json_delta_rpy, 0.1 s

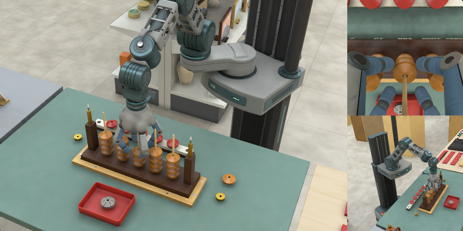R 607 46 111, 0 0 -100, 43 90 0, 54, tips 0 -36 157, 37 0 158, 0 37 158, -37 0 158. Base. Camera 1262 828 1044, -56 -54 -62, -70 71 1

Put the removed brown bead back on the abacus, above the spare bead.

{"arm": {"position": {"x": 0.1, "y": 0.0, "z": 15.7}}}
